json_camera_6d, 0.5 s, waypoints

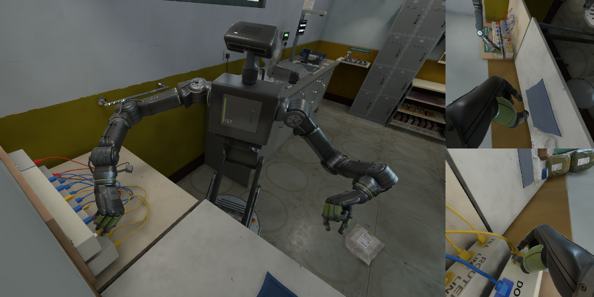R -373 248 618, -48 88 3, 82 46 -34, 1, tips 17 36 124, 17 59 127, 7 45 63, -10 43 55, -22 42 51. L 360 256 646, -23 97 -12, 97 21 -15, 12, tips 16 -28 125, 15 -66 126, 6 -44 74, -10 -41 66, -21 -39 59. Base. Camera 763, 9 -80 -59
{"right": {"position": [-0.373, 0.248, 0.618], "rotation": [0.310, 0.138, 0.941, 0.820, 0.463, -0.338], "gripper": 0.001, "thumb": [0.017, 0.036, 0.124], "index": [0.017, 0.059, 0.127], "middle": [0.007, 0.045, 0.063], "ring": [-0.010, 0.043, 0.055], "little": [-0.022, 0.042, 0.051]}, "left": {"position": [0.360, 0.256, 0.646], "rotation": [0.118, 0.145, 0.982, 0.967, 0.208, -0.146], "gripper": 0.012, "thumb": [0.016, -0.028, 0.125], "index": [0.015, -0.066, 0.126], "middle": [0.006, -0.044, 0.074], "ring": [-0.010, -0.041, 0.066], "little": [-0.021, -0.039, 0.059]}, "base": [0.000, 0.000, 0.000]}

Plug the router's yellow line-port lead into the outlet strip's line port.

{"right": {"position": [-0.386, 0.252, 0.609], "rotation": [0.261, 0.127, 0.957, 0.829, 0.478, -0.289], "gripper": 0.000, "thumb": [0.020, 0.072, 0.105], "index": [0.024, 0.020, 0.105], "middle": [0.007, 0.045, 0.063], "ring": [-0.011, 0.043, 0.056], "little": [-0.022, 0.042, 0.051]}, "left": {"position": [0.359, 0.256, 0.646], "rotation": [0.119, 0.143, 0.983, 0.967, 0.207, -0.147], "gripper": 0.012, "thumb": [0.016, -0.028, 0.124], "index": [0.015, -0.066, 0.126], "middle": [0.006, -0.044, 0.074], "ring": [-0.010, -0.041, 0.065], "little": [-0.022, -0.039, 0.059]}, "base": [0.000, 0.000, 0.000]}
